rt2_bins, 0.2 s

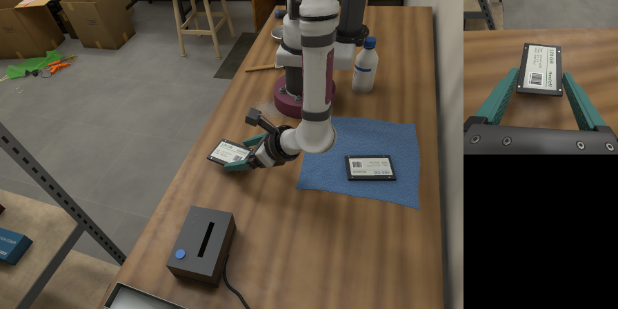R 288 -89 54, -22 -75 -63, -97 23 5, 69. Camera 729 151 602, -59 -34 -73, -35 92 -15

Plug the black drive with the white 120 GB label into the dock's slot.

0 159 126 144 153 129 130 67
